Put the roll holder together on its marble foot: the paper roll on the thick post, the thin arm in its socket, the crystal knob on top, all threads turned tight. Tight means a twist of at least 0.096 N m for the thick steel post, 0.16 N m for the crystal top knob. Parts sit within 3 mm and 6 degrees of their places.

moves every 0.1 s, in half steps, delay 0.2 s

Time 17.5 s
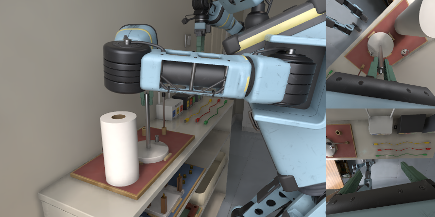C517 R546521546500600501527500596110e606502579 L485558452500600499402500481017e481514376

L502500499500384500500e502488499
L502500499500382500500
L502500499500382500500e502484496
L502502499500384500500
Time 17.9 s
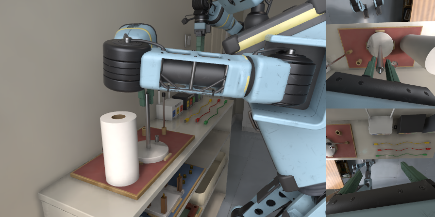C517 R546520547500600501527500596110e606502579 L485558452500600499451499413028e481512376

L500498500500384500500
L500500500500382500500e502488499
L500500500500382500500
L502500499500382500500
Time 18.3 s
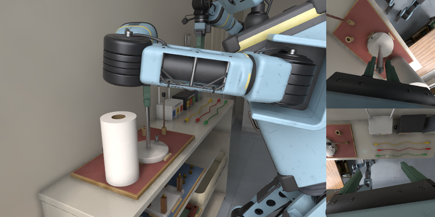C517 R546521547500600501527500596110e606502579 L485558452500600500535500406028e482509375

L500500500500384500500e502486499
L501500502500384500500
L501498502500384500500
L501500502499384498500e503484500
